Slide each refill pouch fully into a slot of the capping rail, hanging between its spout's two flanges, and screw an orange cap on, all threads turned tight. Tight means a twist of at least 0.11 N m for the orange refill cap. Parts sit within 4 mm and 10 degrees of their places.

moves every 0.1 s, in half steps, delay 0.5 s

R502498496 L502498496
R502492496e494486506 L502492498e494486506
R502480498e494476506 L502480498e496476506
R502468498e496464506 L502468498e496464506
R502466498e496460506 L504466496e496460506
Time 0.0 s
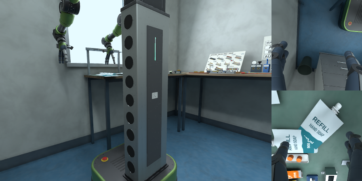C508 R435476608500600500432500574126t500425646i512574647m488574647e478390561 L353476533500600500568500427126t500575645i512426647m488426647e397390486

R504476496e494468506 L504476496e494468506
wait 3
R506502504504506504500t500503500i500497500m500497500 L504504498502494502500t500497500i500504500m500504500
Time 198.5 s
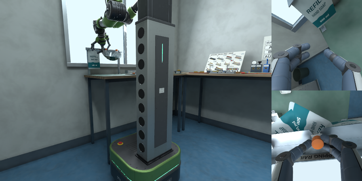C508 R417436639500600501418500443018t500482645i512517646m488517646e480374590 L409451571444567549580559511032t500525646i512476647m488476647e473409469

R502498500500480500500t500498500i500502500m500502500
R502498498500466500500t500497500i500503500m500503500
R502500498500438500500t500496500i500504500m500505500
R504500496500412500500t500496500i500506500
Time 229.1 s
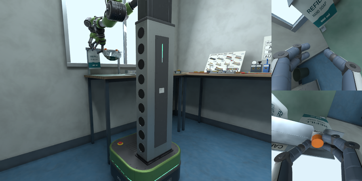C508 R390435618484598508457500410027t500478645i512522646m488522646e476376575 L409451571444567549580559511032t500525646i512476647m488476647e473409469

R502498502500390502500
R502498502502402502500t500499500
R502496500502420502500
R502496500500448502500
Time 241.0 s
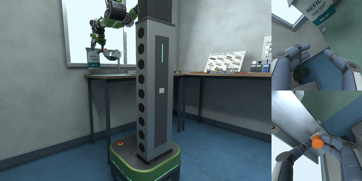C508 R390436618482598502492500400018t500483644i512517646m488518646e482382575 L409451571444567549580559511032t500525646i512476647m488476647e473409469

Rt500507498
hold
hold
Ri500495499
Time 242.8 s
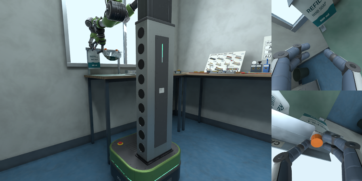C508 R390436618483599504477500403031t500475645i512523646m488523646e479379575 L409451571444567549580559511032t500525646i512476647m488476647e473409469

R502498502502428502500
R502498500
hold
hold
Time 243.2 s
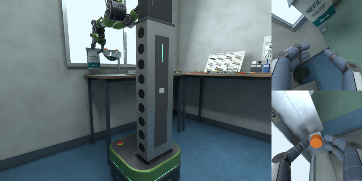C508 R390435618485599491549500413033t500474645i512524646m488525646e488387577 L409451571444567549580559511032t500525646i512476647m488476647e473409469

hold
hold
hold
R504500500500504500500t500505500i500494500m500494500
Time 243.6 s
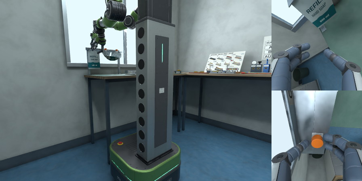C508 R390435618488599488574501432033t500474645i512524646m488525646e490388580 L409451571444567549580559511032t500525646i512476647m488476647e473409469

R504498500500508500500i500491500m500491500
R504498500500508500500i500496500m500496500
R502498498500512500500t500505500i500496500m500496500
R502498498500530500500m500497500
R502498498500556500500t500503499m500498500
R504498498500582500500t500508497i500494498m500493498
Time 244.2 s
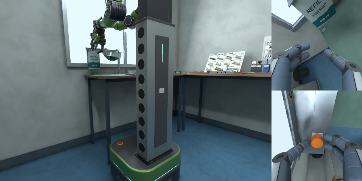C508 R390435618487599488572501431026t500478645i512520646m488521646e490388580 L409451571444567549580559511032t500525646i512476647m488476647e473409469

R504498498500598500500t500514494i500489496m500489496
R502498496500606500500t500515494i500489496m500487495
R500496498502610502500t500516494i500490497m500486495
R498496498502610500500t500515494
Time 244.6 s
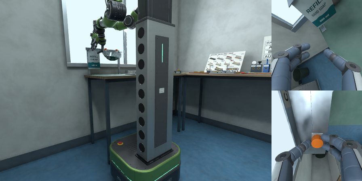C508 R390435618486598490560500420021t500480646i512518646m488518647e489388578 L409451571444567549580559511032t500525646i512476647m488476647e473409469

R496496500502608500500
R494496502502592500500m500484494
R492496504502572502500i500492497m500486495
R492496506502544502500
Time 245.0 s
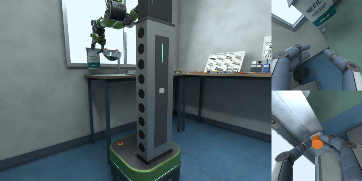C508 R391436618483598499505500400017t500482644i512514645m488518646e484384575 L410451571444567549580559511032t500525646i512476647m488476647e473409469

hold
hold
R491496510500504502500
hold
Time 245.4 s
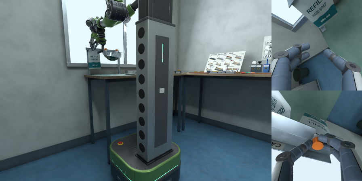C508 R391436617485599509452501412015t500483644i512511644m488519647e474372575 L410450571444566549580559512032t500525646i512476647m488476647e473409469

hold
hold
hold
hold
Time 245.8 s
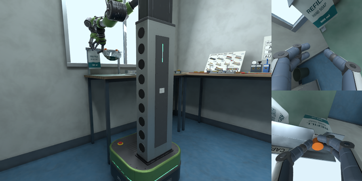C508 R392436617486599510444501417014t500483644i512510643m488520647e472369576 L410450571444566549580559512032t500525646i512476647m488476647e472409469

R490496507502512504500
R490496507502522504500
R490496507502522502500
hold
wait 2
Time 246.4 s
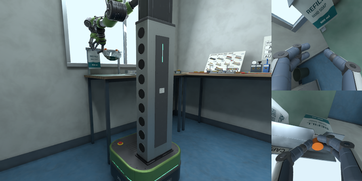C508 R392436617487599510443500418014t500483644i512510643m488520647e471368576 L410450571444566549580559512032t500525646i512476647m488476647e472409469

hold
R494496508t500507498i500498500m500492498
R496496506t500499500i500499500m500499500
Rt500498500i500502500m500501500
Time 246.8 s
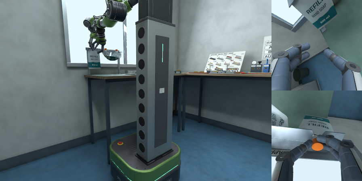C508 R391436617488599511435501424013t500483644i512508643m488520647e468364576 L410450571444566549580559512032t500525646i512476647m488476647e472409469

Rt500497500i500503500m500503500
Rt500497500i500505501m500504500
R496494506t500492500i500514502m500507499
R496486506t500493501i500519504m500505500
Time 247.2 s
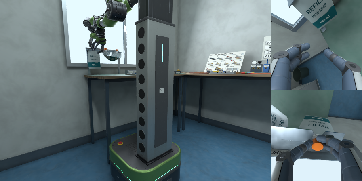C508 R392436617488599511435501424014t500483644i512508643m488520647e469364576 L410450571444567549580559511032t500525646i512476647m488476647e472409469

R496474504i500523504m500503500
R502462500t500497501
R508448496500500502500i500504501
R531446492506506506500i500498500
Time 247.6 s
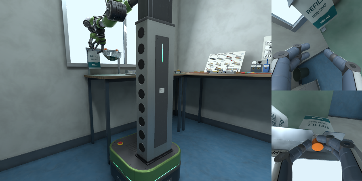C508 R392436617488599512435501424022t500478644i512509642m488524647e469365576 L410450571444567549580559511032t500525646i512476647m488476647e472409469

R557454487511510511500
R591482485515514515500i500498500
R615508485517514517500
R629528483517514517500
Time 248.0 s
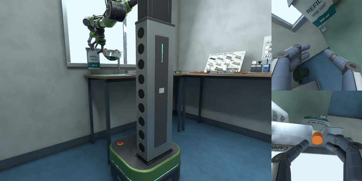C508 R390430618487598512435501424039t500473645i512530646m488527647e470367576 L409451571444567549580559511032t500525646i512476647m488476647e473409469

R633536484517512517500
R625532485513512513500
R611526486509510511500
R587516489506510506500
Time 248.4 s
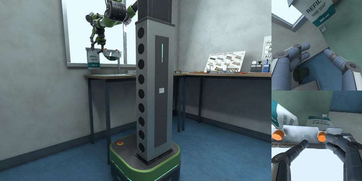C508 R402425616480596521430501429038t500472645i512527646m488527647e484385571 L409451571444567549580559511032t500525646i512476647m488476647e473409469

R563512492504508504500
R538506494
R518504497502502500500
hold
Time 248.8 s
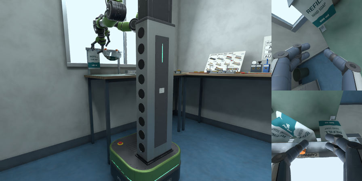C508 R423431613473592530425500434038t500472645i512527646m488527647e506401566 L409451571444567549580559511032t500525646i512476647m488476647e473409469

hold
hold
hold
hold
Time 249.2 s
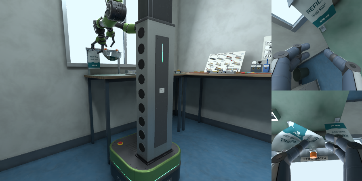C508 R431432612473590533423500436038t500472645i512527646m488527647e514405564 L409451571444567549580559511032t500525646i512476647m488476647e473409469

hold
hold
hold
hold
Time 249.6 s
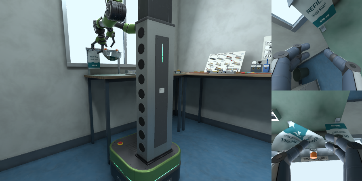C508 R431433612473590533423500436038t500472645i512527646m488527647e514405564 L409451571444567549580559511032t500525646i512476647m488476647e473409469

hold
hold
hold
hold
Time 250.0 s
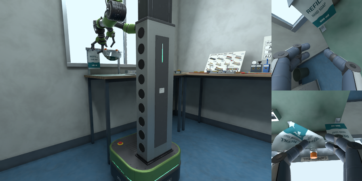C508 R431433612473590533423500436038t500472645i512527646m488527647e514405564 L409451571444567549580559511032t500525646i512476647m488476647e473409469

hold
hold
hold
hold
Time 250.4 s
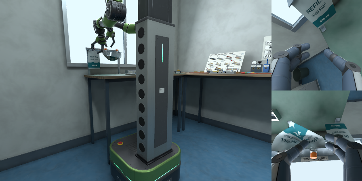C508 R431433612473590533423500436038t500472645i512527646m488527647e514405564 L409451571444567549580559511032t500525646i512476647m488476647e473409469

done
